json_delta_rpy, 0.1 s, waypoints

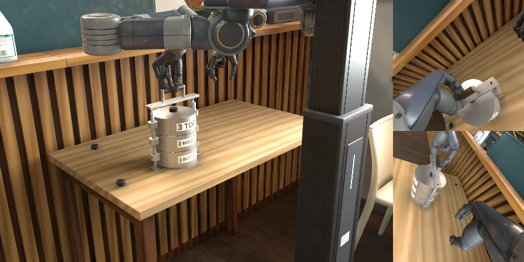R 397 -105 248, 0 0 -100, 66 75 0, 44, tips 15 17 124, 23 76 125, 6 76 125, -10 40 66, -21 39 60. L 382 146 259, -7 -1 -100, -100 0 7, 13, tips 15 -31 124, 23 -58 126, 6 -58 125, -11 -43 56, -22 -42 51. Base. Camera -625 969 579, 69 -64 -34, -68 -73 -2

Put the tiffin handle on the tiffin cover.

{"right": {"position": {"x": 0.0, "y": -0.7, "z": -0.6}, "grip": 0.45, "thumb": {"thumb_x": 0.1, "thumb_y": -0.2, "thumb_z": 0.0}, "index": {"index_x": 0.0, "index_y": 0.2, "index_z": 0.0}, "middle": {"middle_x": 0.0, "middle_y": -0.1, "middle_z": 0.0}, "ring": {"ring_x": -0.1, "ring_y": -0.1, "ring_z": -0.2}, "little": {"little_x": 0.3, "little_y": 0.0, "little_z": 0.0}}, "left": {"position": {"x": 1.4, "y": -0.4, "z": -3.3}, "grip": 0.00, "thumb": {"thumb_x": 2.1, "thumb_y": -19.0, "thumb_z": -6.2}, "index": {"index_x": -1.1, "index_y": 8.6, "index_z": -3.9}, "middle": {"middle_x": -0.7, "middle_y": 7.4, "middle_z": -3.8}, "ring": {"ring_x": 0.7, "ring_y": 0.6, "ring_z": -0.1}, "little": {"little_x": 0.7, "little_y": 0.8, "little_z": 0.5}}, "base": {"forward": 0.0, "left": 0.1, "turn_left": 0.0}}
